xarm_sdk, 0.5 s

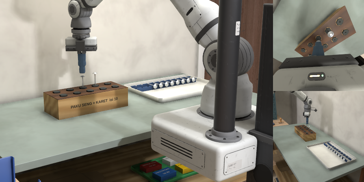R 644 147 144, -2 1 -100, -58 -82 1, 0. Base. Camera -813 948 506, 78 -56 -26, -58 -81 0
arm.set_servo_cartesian([644.1, 146.6, 143.7, 179.7, 1.0, -35.3])
arm.set_gripper_position(0)
base.move(0.0, 0.0, 0.0)

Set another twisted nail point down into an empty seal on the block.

arm.set_servo_cartesian([647.3, 105.0, 162.1, 179.8, 7.0, -55.1])
arm.set_gripper_position(139)
base.move(0.1, 0.0, 0.0)
